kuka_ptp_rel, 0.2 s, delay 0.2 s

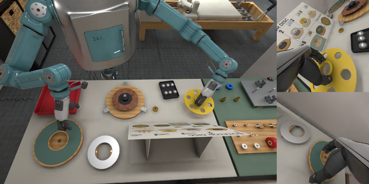R joints 44 45 -41 124 35 -112 82, 439 -264 134, -14 10 -98, 80 -57 -18, 86, tips 15 -4 124, 21 98 125, 4 98 125. L joints 60 46 -47 51 97 -72 -71, 562 385 71, 0 0 -100, -49 87 0, 47, tips 15 -17 124, 24 -78 125, 7 -78 125. Torso joints 348. Base. Camera 789 -115 736, -50 25 -83, 40 92 3

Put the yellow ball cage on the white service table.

R: GRIP(86.3)
L: PTP_REL {A1 -0.40, A2 -1.54, A3 0.28, A4 -3.14, A5 -0.02, A6 0.66, A7 -2.46}
L: GRIP(31.7)
